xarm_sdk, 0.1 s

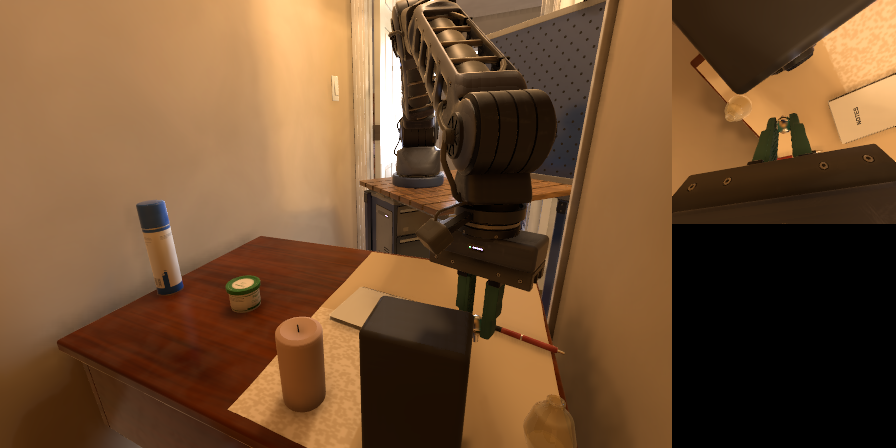R 593 745 118, 0 -1 -100, 42 -91 1, 17. Camera 855 1004 361, -30 -90 -31, -94 33 -5
arm.set_servo_cartesian([593.1, 744.9, 118.4, 179.7, 0.1, 24.8])
arm.set_gripper_position(130)

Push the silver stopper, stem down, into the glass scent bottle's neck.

arm.set_servo_cartesian([572.3, 805.2, 123.5, 179.9, -0.1, 24.9])
arm.set_gripper_position(1)
